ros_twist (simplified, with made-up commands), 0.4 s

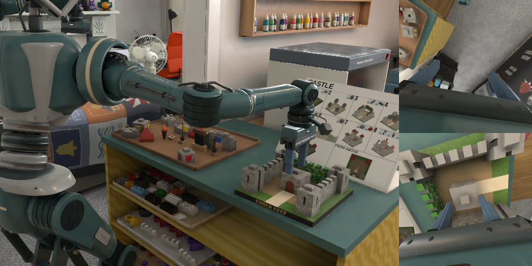R 196 -712 886, 0 0 -100, -93 36 0, 58. L 478 233 1102, 0 0 -100, 0 100 0, 110. Base. Camera -820 -830 1322, 88 35 -33, 38 -93 2

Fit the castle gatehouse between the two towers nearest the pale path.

right_twist: {linear: {x: 0.113, y: 0.157, z: 0.057}, angular: {x: -0.01, y: -0.01, z: 0.20}}
right_gripper: {position: 0.034}
left_twist: {linear: {x: 0.000, y: 0.000, z: 0.000}, angular: {x: 0.00, y: 0.00, z: 0.00}}
left_gripper: {position: 0.110}
cmd_vel: {linear: {x: 0.000, y: 0.000}, angular: {z: 0.000}}
